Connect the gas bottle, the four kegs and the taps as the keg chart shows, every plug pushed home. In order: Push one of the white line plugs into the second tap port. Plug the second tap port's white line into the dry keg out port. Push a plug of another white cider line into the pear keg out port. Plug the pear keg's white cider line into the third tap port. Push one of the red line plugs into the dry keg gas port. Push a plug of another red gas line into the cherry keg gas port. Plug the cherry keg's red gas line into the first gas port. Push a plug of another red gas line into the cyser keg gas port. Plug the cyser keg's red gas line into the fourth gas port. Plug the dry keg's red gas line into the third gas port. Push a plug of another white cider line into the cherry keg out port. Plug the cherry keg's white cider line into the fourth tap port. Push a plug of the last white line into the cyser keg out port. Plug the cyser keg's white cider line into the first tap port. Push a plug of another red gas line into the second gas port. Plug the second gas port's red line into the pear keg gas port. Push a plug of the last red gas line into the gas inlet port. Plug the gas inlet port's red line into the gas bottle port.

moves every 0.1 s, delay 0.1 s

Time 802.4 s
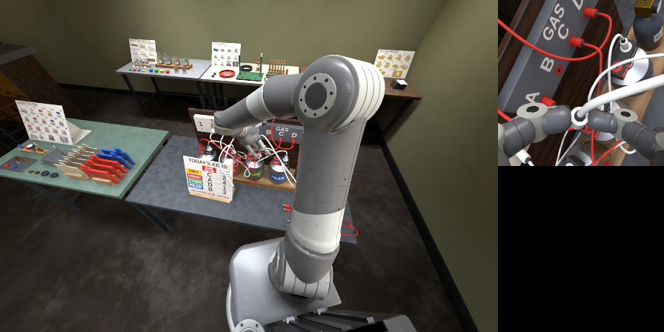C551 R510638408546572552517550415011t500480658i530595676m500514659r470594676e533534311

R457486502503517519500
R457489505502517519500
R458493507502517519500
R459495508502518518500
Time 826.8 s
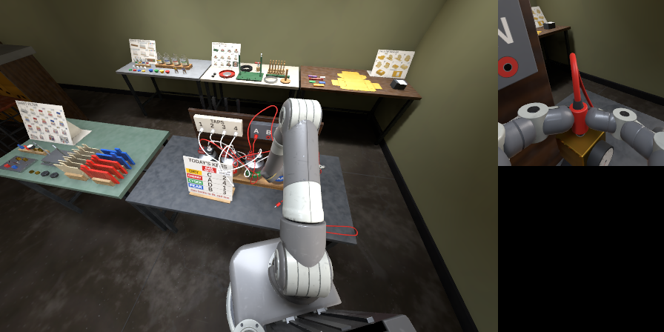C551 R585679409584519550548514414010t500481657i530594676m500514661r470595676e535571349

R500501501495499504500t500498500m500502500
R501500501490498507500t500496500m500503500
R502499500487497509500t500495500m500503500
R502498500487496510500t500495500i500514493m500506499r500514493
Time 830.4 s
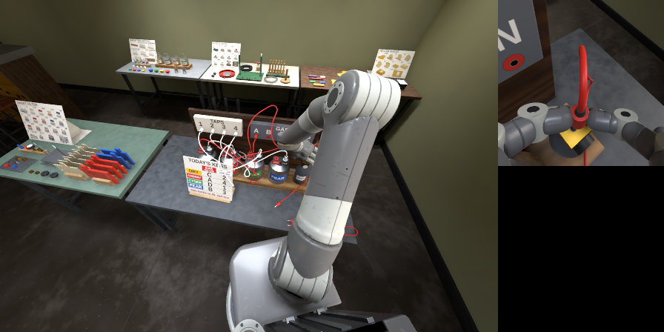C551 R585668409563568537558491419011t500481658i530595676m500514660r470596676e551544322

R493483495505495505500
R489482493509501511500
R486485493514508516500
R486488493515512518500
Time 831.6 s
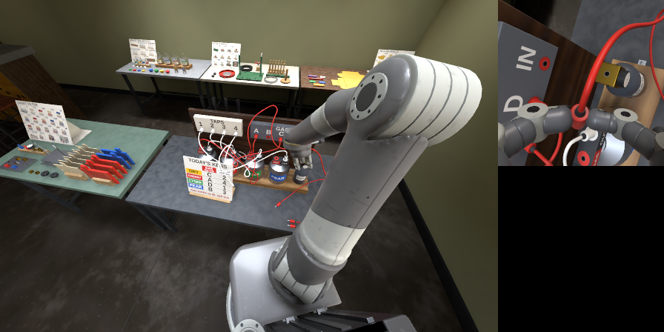C551 R568655402538576554503557418011t500481658i530595676m500514660r470595677e549530298

R486495496507517520500
R486496497507516520500
R487497497507516519500
R486497498507516520500
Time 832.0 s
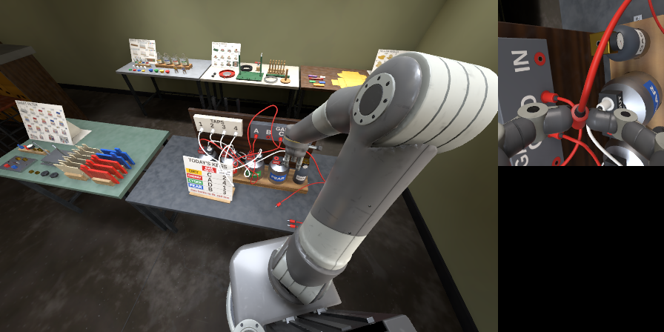C551 R562653401528579555465562430011t500481658i530595676m500514660r470595677e547528293

R486496498506516520500
R487497499506516520500
R488498499506516521500
R488499499505515522500t500516490m500480489
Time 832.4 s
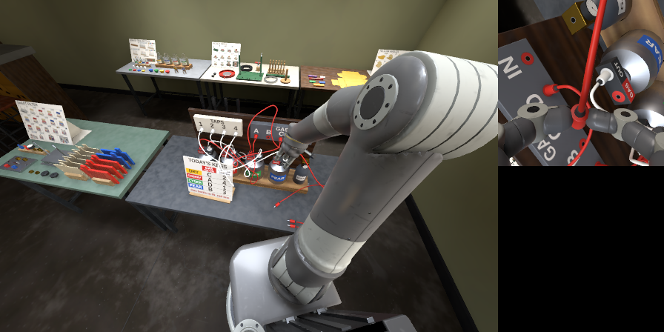C551 R554651400517580558428550452011t500481658i530595676m500514660r470595677e545527289

R488498500505514521500
R488499501505514521500
R489500501504513520500
R492500500503509515500e491499501
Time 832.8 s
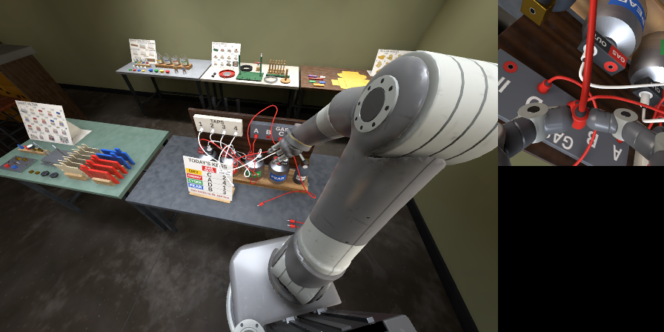C551 R549650400505579562407525475011t500481658i530595676m500515660r470595677e544526287

R495500500502506510500e488499502
R494500501502504508500
R496500501502505508500
R495500501502508513500
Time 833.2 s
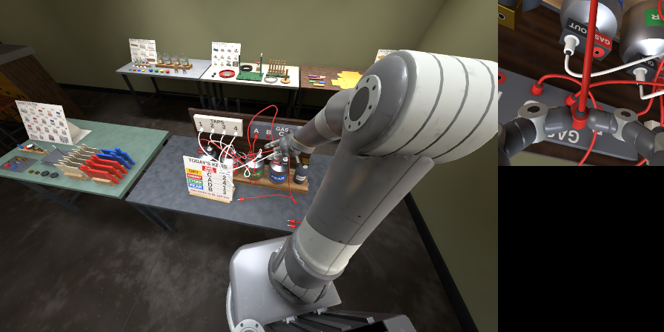C551 R546650401498576564402511485011t500481658i530595676m500515660r470595677e541526288

R490500502503510519500
R488501503504511523500
R489501503504511524500
R490502504503511525500
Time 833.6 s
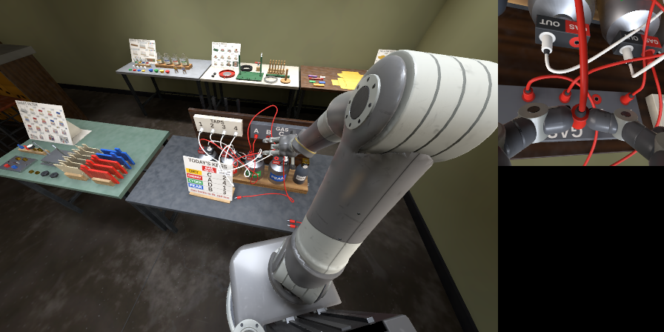C551 R542650402489572569401486498011t500481658i530595676m500515660r470595677e542527289

R489502505502510525500
R488503506502508525500e522508513
R488503506502507526500
R490504507502507527500
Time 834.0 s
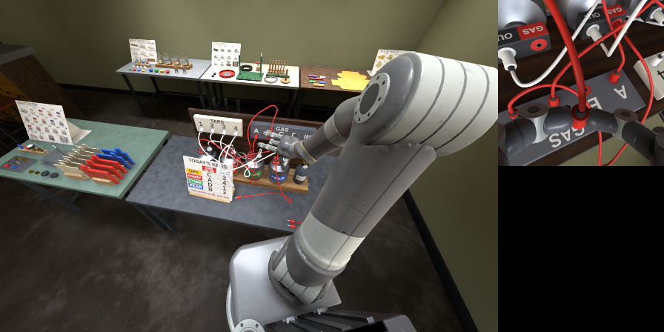C551 R537651404474562574414450512011t500481658i530595676m500515660r470595677e549529294

R489506509501505527500
R488507511501504526500
R488509513501502526500
R487513518503498523500e542537534
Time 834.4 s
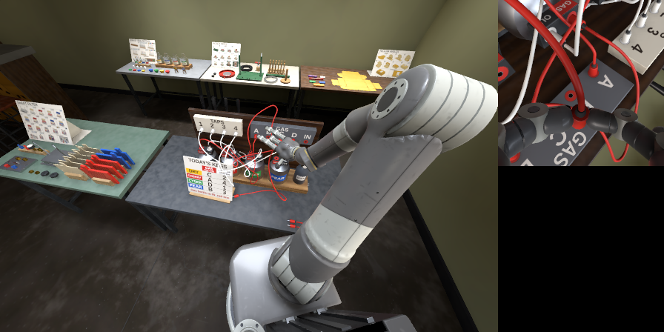C551 R531653409457545578447417518011t500481658i530595676m500515660r470595677e567539305

R488518523507493518500e535544542
R490523527508491513500e530550543
R493526528507491509500e527551538
R498522523505494506500
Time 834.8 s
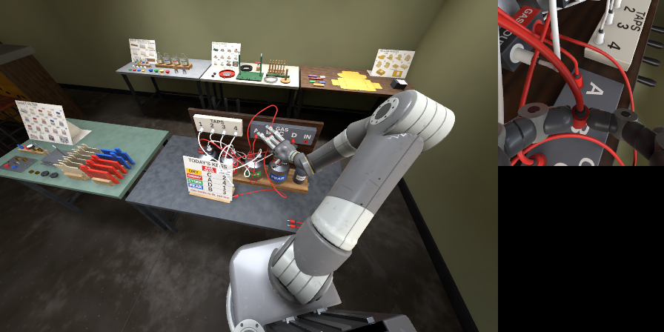C551 R526660418442527577467406508011t500481658i530595676m500515660r470595677e578554319

R501517517503497503500
R501512512t500516491m500477486
R500508508501500500500
R500504505
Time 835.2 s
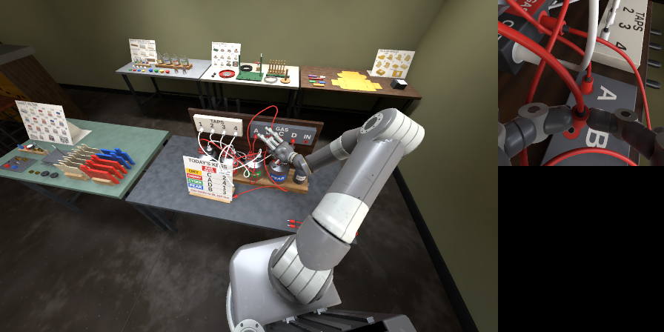C551 R525668426436520574472404501011t500481658i530595676m500515660r470595677e584568328

hold
hold
hold
R499501501
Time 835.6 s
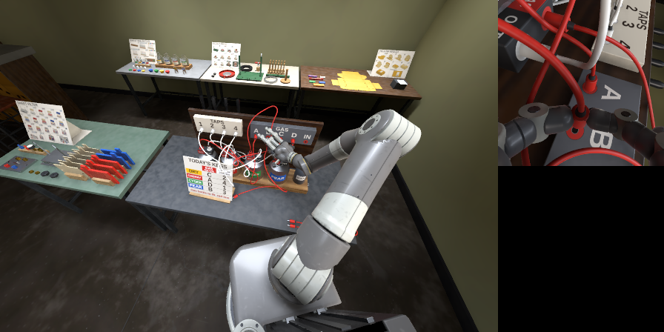C551 R526668427436520575471404501011t500481658i530595676m500515660r470595677e584569329

hold
hold
hold
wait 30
R500501508
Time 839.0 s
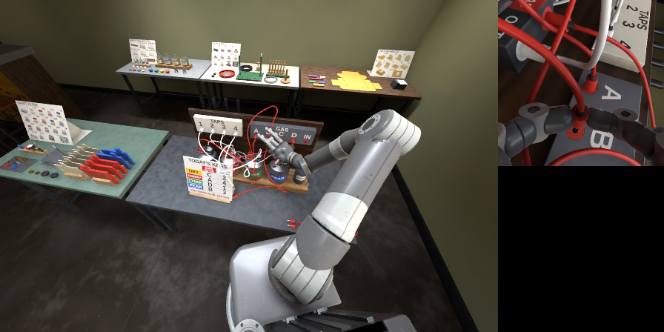C551 R526669427436520575471404501011t500481658i530595676m500515660r470595677e584569329

R501501515
R501501517
R501500517
R501500513
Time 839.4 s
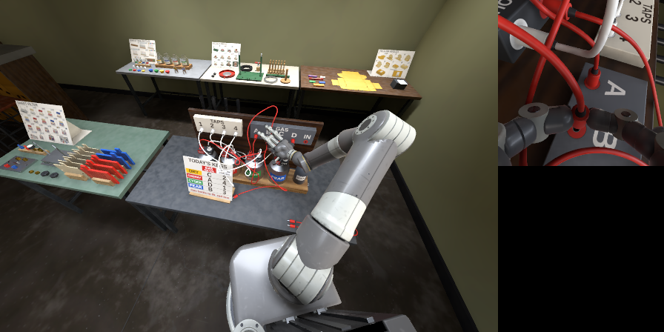C551 R526669433436520574471404501011t500481658i530595676m500515660r470595677e584571330

R501501510
R500501509
R500500509
R500500509
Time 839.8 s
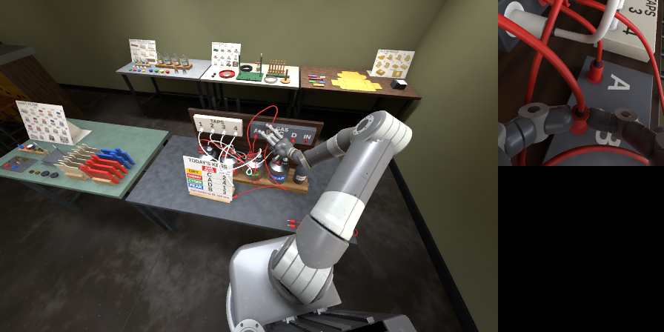C551 R527669436437520575471404502011t500481658i530595676m500515660r470595677e583572332

R500500509
R500500509
R500500509
hold
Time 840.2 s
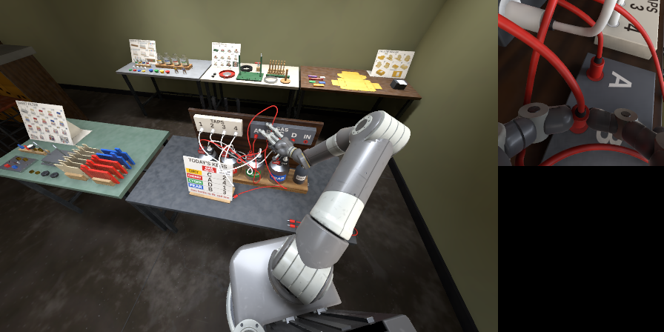C551 R528669438437521575471404502011t500481658i530595676m500515660r470595676e583572333

R500500508
hold
hold
hold
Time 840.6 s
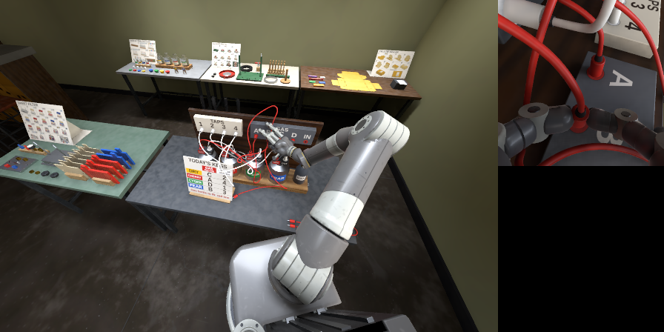C551 R528669438437521575471404502011t500481658i530595676m500515660r470596676e583573333

hold
R499500505505498500500
R499500506507497500500
R500500508
R500499510
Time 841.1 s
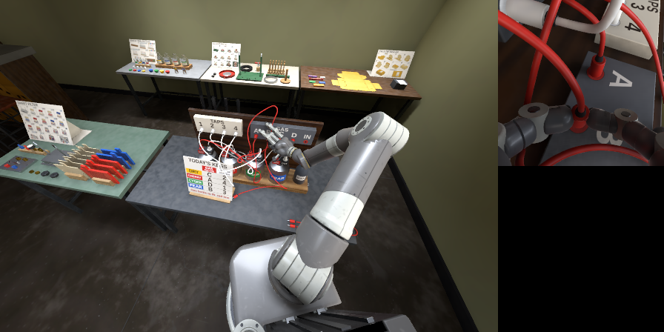C551 R528669438437518575470404499011t500481658i530595676m500515660r470595676e583574333

R500499512503498501500
R501499514
R501499515
R501499515
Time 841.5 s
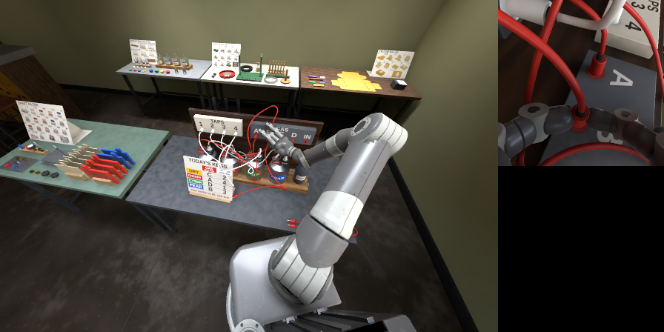C551 R528669440437518576470404499011t500481658i530595676m500515660r470596676e584575334

R501499515
hold
R500499510
R499499506
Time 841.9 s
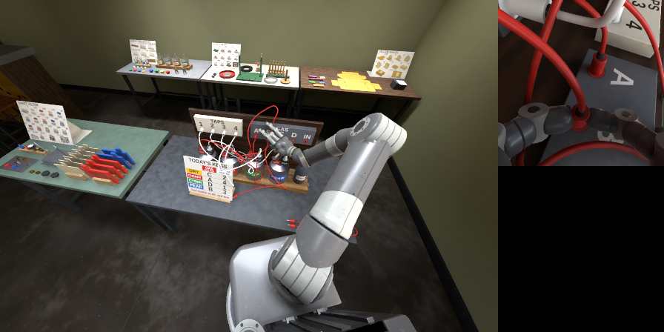C551 R528669440437518576470405499011t500481658i530595676m500515660r470596676e583575335

hold
hold
R499499505503497501500
R499500503r500499500
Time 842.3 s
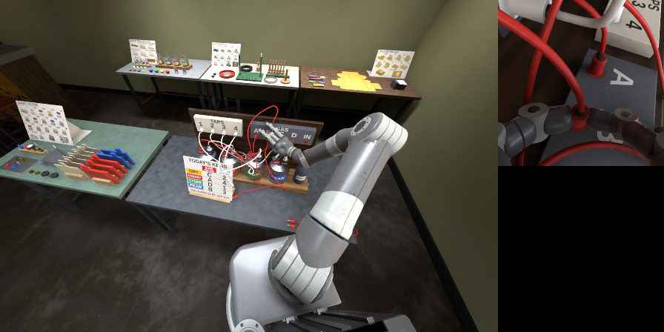C551 R528669439437518576470405499011t500481658i530595676m500515660r470596676e583574334

Rt500511493i500507496m500483490r500505498
Rt500503497i500517491m500495496r500512493
Rt500497500i500521487m500504500r500524485
Rt500497500i500519487m500506500r500522485
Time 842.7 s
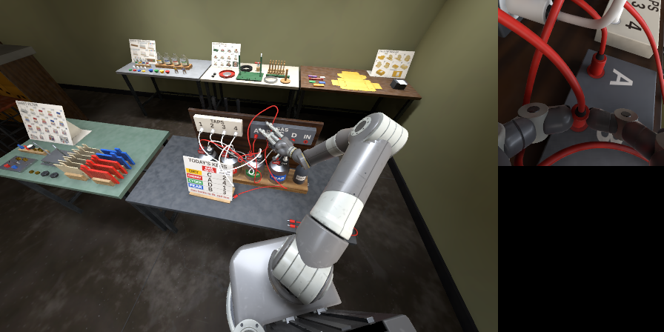C551 R528669439437518576470405498012t500480658i530606671m500515660r470603672e583574333

Rt500497500i500514489r500517487
R498500504i500510492r500509493
Rm500501500
R498501503
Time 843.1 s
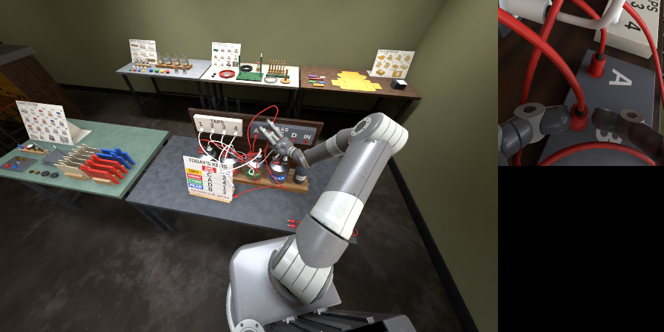C551 R528669439437518576470405498020t500478658i530623658m500521660r470624657e584574333

R496501499
R495500495m500499500
R494500494
R495501495
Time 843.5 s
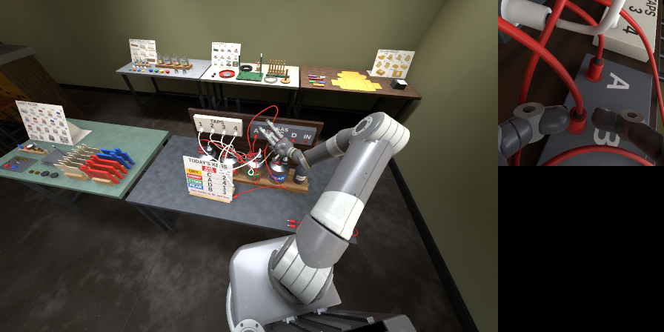C551 R527669437436518575470405497020t500477658i530624657m500520660r470625657e584574333

R496502497
hold
hold
Rm500496500
Rm500495500
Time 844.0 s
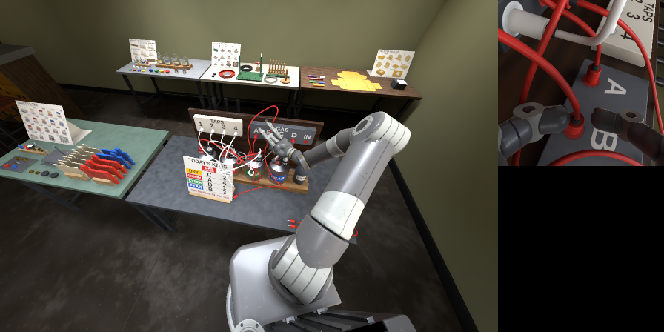C551 R526669436436518574469405496020t500477658i530624657m500520660r470625657e583573332

Rm500495500
Rm500495500
Rm500495500
Rm500495500
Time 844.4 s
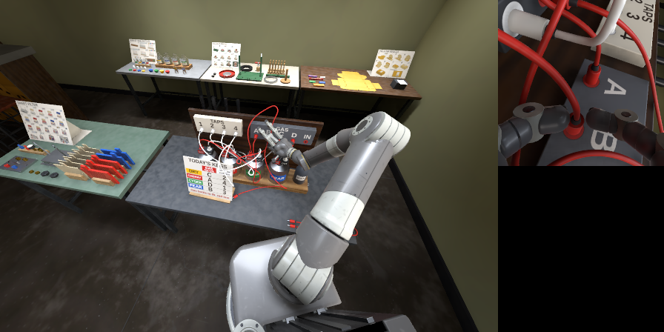C551 R526669436436518574470405496014t500477658i530624657m500514660r470625657e583573332

Rm500495500
Rm500495500
Rt500501500m500499500
Rt500508498i500497502m500491495r500498502
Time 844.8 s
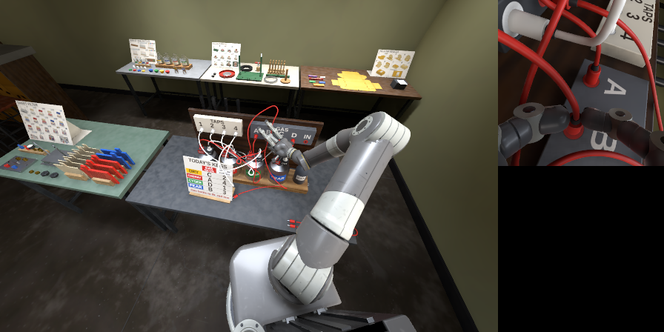C551 R526668436435518574470405496009t500477658i530624657m500509661r470625657e583573332

Rt500514494i500493506m500483489r500495505
Rt500517491i500493506m500477483r500492507
Rt500517491i500492506m500477483r500492507
R501501504i500492506m500477484r500492506
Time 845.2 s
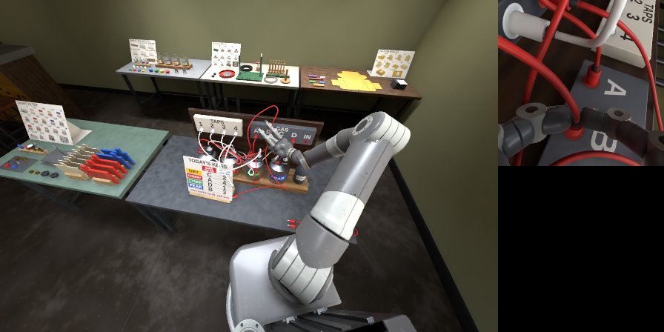C551 R525669435435518574469405497003t500481657i530618662m500507660r470619662e583573333

R503500506i500492506r500491506
R503500508i500492505r500493505
R503500510i500492505r500492505
R504500512i500492505r500492505
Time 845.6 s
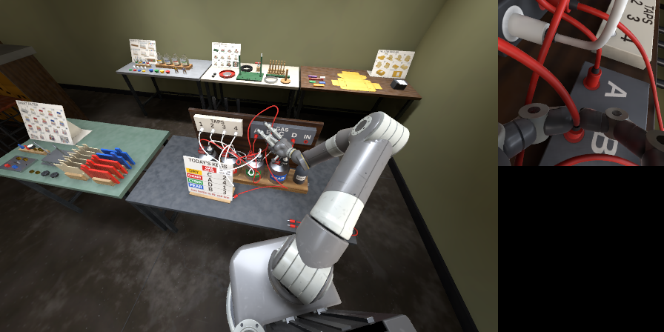C551 R525669436435518574470405497002t500482657i530610668m500507659r470610668e583573333

R504500514t500514493i500492505r500494503
R504500515i500492504m500478486r500495503
R505499516i500495502r500496502
R505499516i500497501r500495502
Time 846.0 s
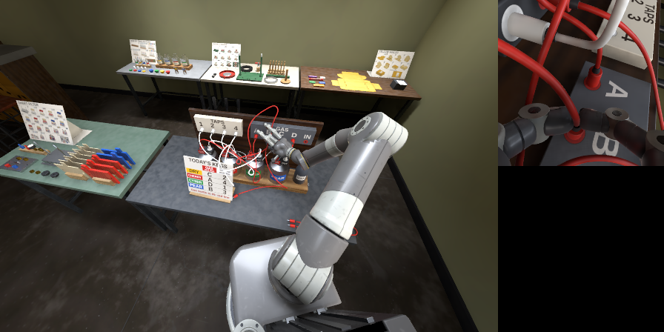C551 R525669437435519574470405497001t500482656i530600674m500507659r470603673e583574334

Ri500497501r500497501
R504499508r500497501
R503499504r500496501
R503500503
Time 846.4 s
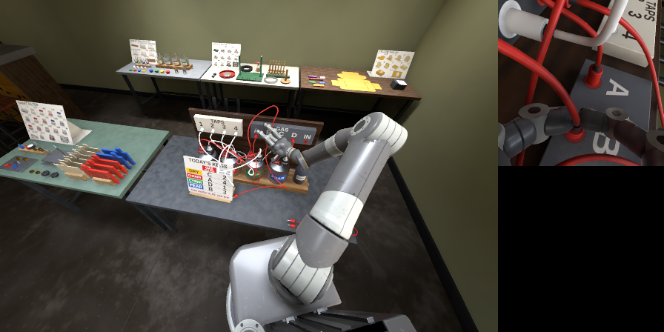C551 R526669437436518575470405498001t500482657i530596676m500507659r470598675e583574334

hold
hold
R501500502501500501500t500513493i500502499m500481487r500503499
R499501500500500500500t500505497i500514493m500495494r500512494
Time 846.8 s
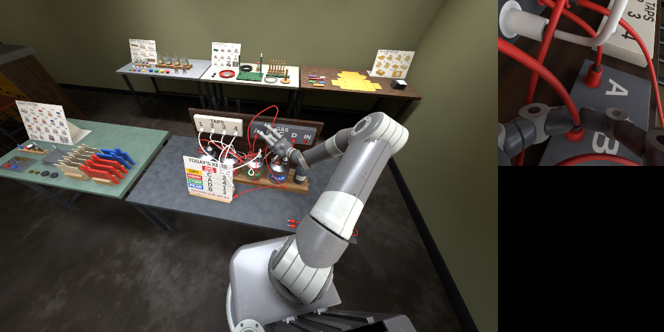C551 R525669437436518574470405497002t500482657i530595676m500507660r470594676e583574333

R498501499t500495500i500517491m500512499r500522488
Rt500491502i500521487m500518500r500521487
R499500498t500490502i500516489m500519501r500516489
Rt500491502i500513490m500511502r500512491
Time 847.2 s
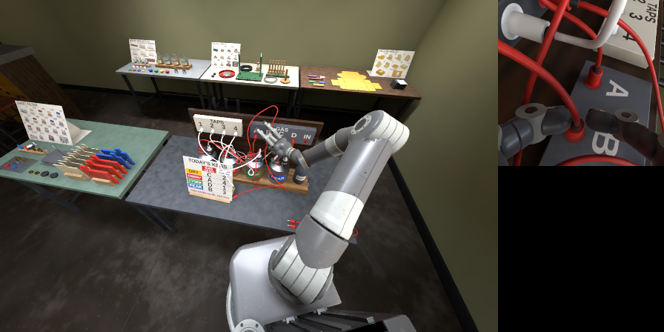C551 R525669436436520574469405498022t500476658i530617663m500521659r470617663e582572333

R500500498t500493501m500504501
R502498495t500495500
R504496489m500499500
R505494484
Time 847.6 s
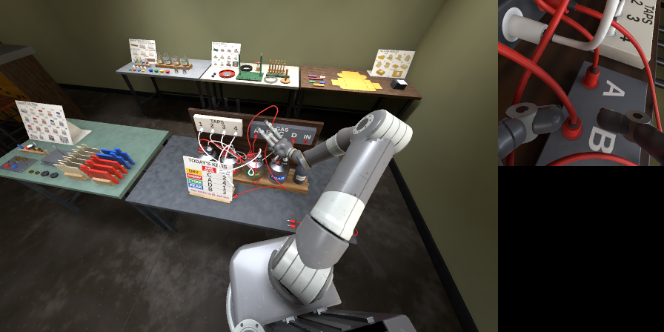C551 R526668433436520574469405498032t500470658i530624657m500525660r470625657e583570330

R505492480t500499500
R506491477t500501500
R507489472t500502500
R509487467t500503500
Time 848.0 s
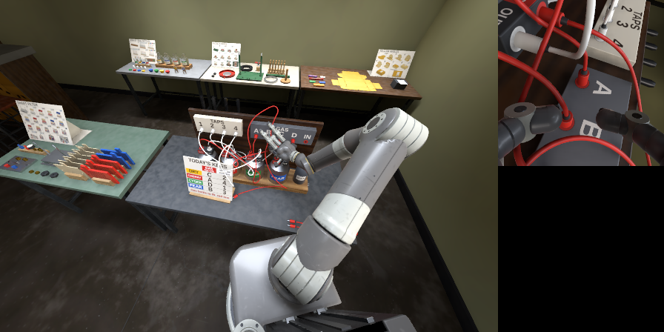C551 R528664424436518575470405497032t500470658i530624657m500525660r470625657e585567326

R510486458498497500500t500503500
R510487451496493498500
R507490449490487496500
R504496450483482494500
